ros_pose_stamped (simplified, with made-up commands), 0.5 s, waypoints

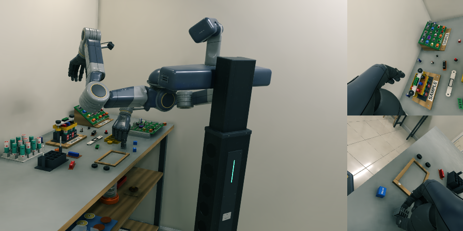R 344 236 26, 0 0 -100, -74 68 0, 4, tips 15 33 125, 15 62 126, 7 43 74, -10 40 66, -21 39 60. L 394 429 329, 0 0 -100, -100 0 0, 96, tips 15 12 123, 21 -106 124, 4 -106 125, -13 -107 122, -28 -104 102. Base. Camera -1182 1041 650, 79 -56 -26, -56 -82 9
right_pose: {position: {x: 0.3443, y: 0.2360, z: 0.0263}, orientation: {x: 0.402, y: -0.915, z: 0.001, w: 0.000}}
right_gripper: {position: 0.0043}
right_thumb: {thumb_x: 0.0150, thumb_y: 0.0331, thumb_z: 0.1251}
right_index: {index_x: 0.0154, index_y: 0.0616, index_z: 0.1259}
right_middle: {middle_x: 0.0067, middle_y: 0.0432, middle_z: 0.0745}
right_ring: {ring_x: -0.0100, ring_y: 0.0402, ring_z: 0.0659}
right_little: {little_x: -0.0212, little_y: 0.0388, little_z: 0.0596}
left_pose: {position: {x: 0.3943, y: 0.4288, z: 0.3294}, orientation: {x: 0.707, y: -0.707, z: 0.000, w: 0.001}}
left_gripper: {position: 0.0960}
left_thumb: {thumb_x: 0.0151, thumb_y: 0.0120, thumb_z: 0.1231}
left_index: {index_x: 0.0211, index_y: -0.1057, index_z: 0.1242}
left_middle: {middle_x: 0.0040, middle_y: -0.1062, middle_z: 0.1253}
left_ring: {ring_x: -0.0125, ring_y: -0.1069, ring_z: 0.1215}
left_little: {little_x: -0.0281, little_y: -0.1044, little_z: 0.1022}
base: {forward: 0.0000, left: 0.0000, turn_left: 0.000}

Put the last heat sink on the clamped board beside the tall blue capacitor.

right_pose: {position: {x: 0.3931, y: 0.1916, z: 0.0829}, orientation: {x: 0.267, y: -0.964, z: 0.002, w: 0.001}}
right_gripper: {position: 0.0003}
right_thumb: {thumb_x: 0.0160, thumb_y: 0.0453, thumb_z: 0.1209}
right_index: {index_x: 0.0175, index_y: 0.0509, index_z: 0.1219}
right_middle: {middle_x: 0.0066, middle_y: 0.0434, middle_z: 0.0688}
right_ring: {ring_x: -0.0099, ring_y: 0.0401, ring_z: 0.0603}
right_little: {little_x: -0.0202, little_y: 0.0398, little_z: 0.0546}
left_pose: {position: {x: 0.3944, y: 0.4290, z: 0.3293}, orientation: {x: 0.707, y: -0.707, z: 0.000, w: 0.001}}
